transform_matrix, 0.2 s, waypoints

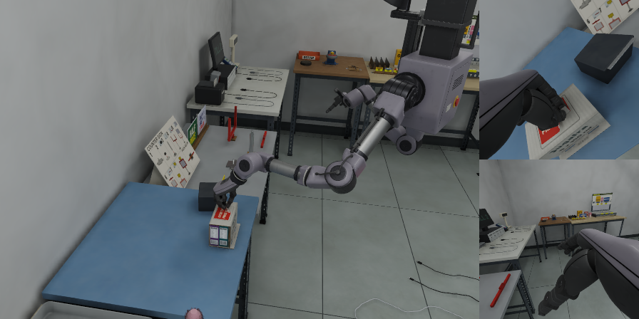R 520 -282 1100, 70 -10 -71, 10 -97 23, 96, tips 15 -12 123, 26 105 124, 5 106 125, -16 106 122, -40 102 103. L 476 603 942, -8 -3 -100, -91 -41 9, 0, tips 14 -41 123, 21 -53 126, 5 -52 125, -12 -43 55, -28 -40 50. Base. Camera -411 1641 1865, 55 -69 -47, -77 -64 3
right matrix: 0.711 0.097 0.697 0.520 0.227 -0.969 -0.097 -0.282 0.666 0.227 -0.711 1.100; gripper: 0.096; thumb: 0.015 -0.012 0.123; index: 0.026 0.105 0.124; middle: 0.005 0.106 0.125; ring: -0.016 0.106 0.122; little: -0.040 0.102 0.103
left matrix: 0.407 -0.910 -0.081 0.476 -0.913 -0.406 -0.032 0.603 -0.004 0.087 -0.996 0.942; gripper: 0.000; thumb: 0.014 -0.041 0.123; index: 0.021 -0.053 0.126; middle: 0.005 -0.052 0.125; ring: -0.012 -0.043 0.055; little: -0.028 -0.040 0.050
base: 0.000 0.000 0.000

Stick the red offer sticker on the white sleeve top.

right matrix: 0.711 0.097 0.696 0.520 0.228 -0.969 -0.098 -0.283 0.665 0.228 -0.711 1.100
left matrix: 0.414 -0.907 -0.082 0.474 -0.910 -0.413 -0.034 0.602 -0.003 0.089 -0.996 0.936; gripper: 0.032; thumb: 0.008 0.000 0.125; index: 0.021 -0.051 0.126; middle: 0.005 -0.051 0.125
